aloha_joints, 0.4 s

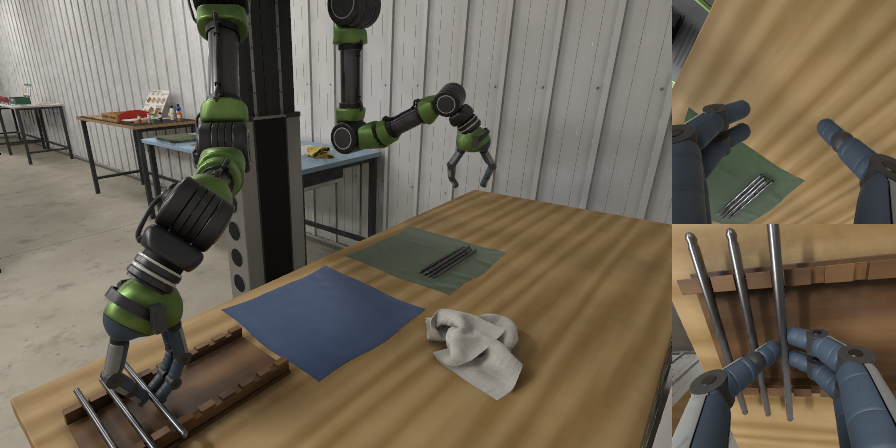R joints 39 26 66 -38 -64 -120, 501 -657 897, 0 -11 -99, 0 99 -11, 3, tips 0 -10 145, 12 10 147, -12 9 147. L joints 7 -7 125 -18 -81 -155, 450 296 983, 0 0 -100, 82 57 0, 60, tips 0 39 146, 12 -38 147, -12 -38 147. Torso joints 718. Base. Camera 980 -808 1279, -65 68 -34, 73 69 -1
[0.115, -0.128, 2.176, -0.314, -1.413, -2.698, 0.47, 0.000, 0.039, 0.146, 0.012, -0.038, 0.147, -0.012, -0.038, 0.147, 0.684, 0.447, 1.160, -0.669, -1.123, -2.102, 0.02, 0.000, -0.010, 0.145, 0.012, 0.010, 0.147, -0.012, 0.009, 0.147, 0.718, 0.000, 0.000, 0.000]

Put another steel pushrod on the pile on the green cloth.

[0.116, -0.128, 2.176, -0.314, -1.413, -2.698, 0.47, 0.000, 0.039, 0.146, 0.012, -0.038, 0.147, -0.012, -0.038, 0.147, 0.628, 0.376, 1.396, -0.584, -1.252, -2.258, 0.00, 0.000, 0.002, 0.139, 0.012, 0.000, 0.143, -0.012, -0.001, 0.142, 0.718, 0.000, 0.000, 0.000]
